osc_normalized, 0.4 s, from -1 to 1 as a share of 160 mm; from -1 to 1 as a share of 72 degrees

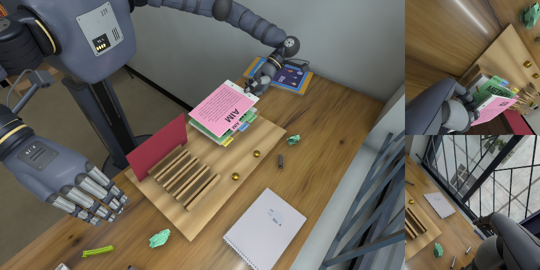R 460 -370 265, 18 1 -98, 98 8 18, 96, tips 15 -12 123, 21 106 124, 4 106 125, -13 107 122, -28 104 102. L 533 192 98, -43 -90 1, 3 -1 100, 0, tips 15 -39 123, 20 -52 123, 6 -52 123, -10 -43 56, -22 -41 51. Camera 714 -415 630, -33 53 -78, 87 50 -3

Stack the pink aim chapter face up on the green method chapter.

[0.000, 0.000, 0.000, 0.000, 0.000, 0.000, -1.00, 0.000, 0.000, 0.000, 0.000, 0.000, 0.000, 0.000, 0.000, 0.000, 0.000, 0.000, 0.000, 0.000, 0.000, 0.000, -0.002, 0.000, -0.074, 0.103, -0.054, 0.029, 1.00, 0.000, 0.000, 0.000, 0.000, 0.008, -0.007, 0.000, 0.000, 0.000, 0.000, 0.000, 0.000, 0.000, 0.000, 0.000]
